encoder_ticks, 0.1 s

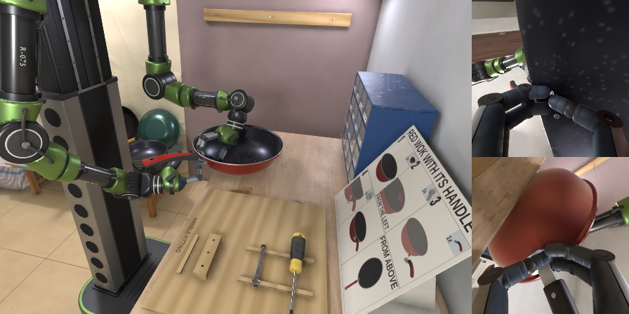R joints -66 -25 75 54 52 -86, 295 39 941, 49 77 40, -81 24 54, 0, tips 0 -8 130, 12 2 129, -12 8 131. L joints -6 -11 105 -152 97 53, 305 37 950, -52 -74 -42, 45 18 -87, 0, tips 0 6 128, 12 -9 131, -12 -5 129. Torso joints 753. Base. Camera 699 -742 1439, -29 82 -49, 94 34 2
1299,1765,2898,2664,2642,1065,0,0,-8,130,12,2,129,-12,8,131,1984,1925,3240,317,3154,2655,0,0,6,128,12,-9,131,-12,-5,129,753,0,0,2048

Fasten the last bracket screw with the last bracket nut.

1298,1765,2900,2666,2642,1062,0,0,0,125,12,1,128,-12,-1,126,2023,1878,3265,436,3024,2418,0,0,3,126,12,-2,128,-12,-4,129,753,0,0,2048
